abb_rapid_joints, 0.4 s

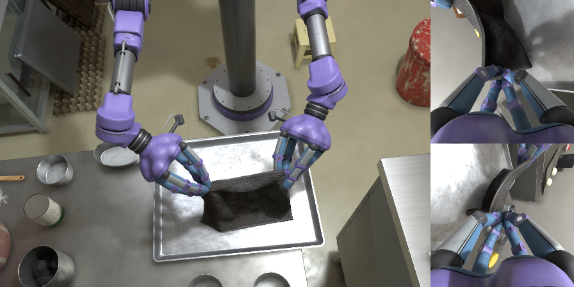R joints 45 16 48 83 -83 2, 843 -283 179, 51 60 -61, 82 -13 55, 0, tips 0 -10 179, 9 -1 181, 0 9 181, -12 5 180. L joints 40 -14 45 49 -44 -11, 863 -63 134, 67 -58 -47, -66 -17 -73, 0, tips 0 9 181, 13 3 181, -1 -10 184, -9 0 183. Camera 1230 -235 1094, -48 1 -88, 20 97 -10
T_ROB_R: MoveAbsJ [45.1,16.3,47.9,82.5,-83.2,1.7], vmax, fine, tool0;
T_ROB_R: g_MoveTo 0.0;
T_ROB_R: Set_thumb [0.0,-9.9,178.6];
T_ROB_R: Set_index [9.3,-0.6,180.9];
T_ROB_R: Set_middle [0.4,8.7,180.6];
T_ROB_R: Set_ring [-12.4,5.2,180.3];
T_ROB_L: MoveAbsJ [40.1,-14.1,44.6,48.7,-44.0,-11.2], vmax, fine, tool0;
T_ROB_L: g_MoveTo 0.0;
T_ROB_L: Set_thumb [0.0,9.2,181.0];
T_ROB_L: Set_index [12.7,3.0,181.0];
T_ROB_L: Set_middle [-0.7,-10.4,183.9];
T_ROB_L: Set_ring [-8.6,0.0,182.9];

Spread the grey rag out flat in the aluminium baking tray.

T_ROB_R: MoveAbsJ [41.0,16.9,52.1,84.7,-88.0,3.3], vmax, fine, tool0;
T_ROB_R: Set_thumb [0.0,13.1,163.3];
T_ROB_R: Set_index [-27.8,0.4,152.8];
T_ROB_R: Set_middle [-0.1,-27.2,152.6];
T_ROB_R: Set_ring [25.1,0.2,153.4];
T_ROB_L: MoveAbsJ [37.4,-13.1,48.9,50.5,-55.4,-11.2], vmax, fine, tool0;
T_ROB_L: Set_thumb [0.0,-19.8,161.3];
T_ROB_L: Set_index [-26.0,-0.2,152.2];
T_ROB_L: Set_middle [-0.1,36.0,152.5];
T_ROB_L: Set_ring [36.0,-0.3,152.7];
